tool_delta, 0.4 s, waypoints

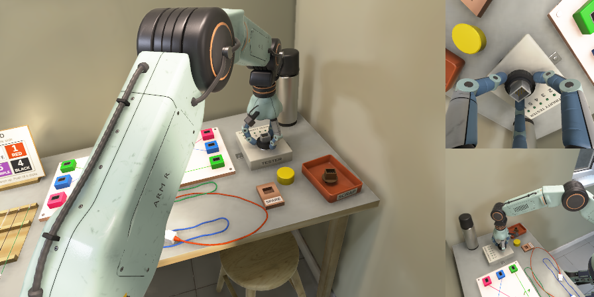R 69 491 668, 0 100 -1, -48 0 88, 49, tips 0 -32 146, 29 17 146, -28 16 147. Base. Camera 554, -7 60 79, 99 12 0

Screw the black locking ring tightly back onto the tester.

R500500500500500571480t500532484i462478475m539477474 B499500500
